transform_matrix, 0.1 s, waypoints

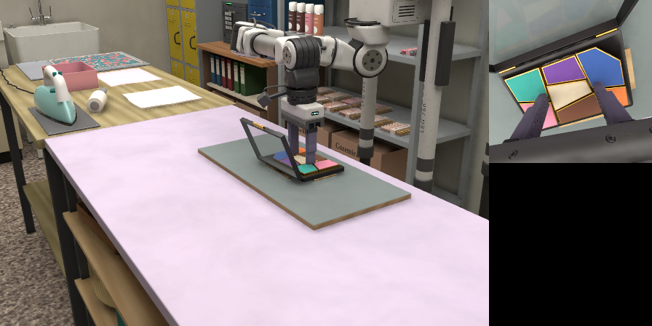R 616 328 42, -1 2 -100, 3 -100 -2, 64. Camera 1140 1324 468, -33 -87 -37, -93 37 -3
matrix: 1.000 0.031 -0.006 0.616 0.031 -0.999 0.021 0.328 -0.006 -0.021 -1.000 0.042; gripper: 0.064

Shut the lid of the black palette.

matrix: 1.000 0.027 -0.008 0.616 0.027 -0.999 0.020 0.328 -0.007 -0.020 -1.000 0.048
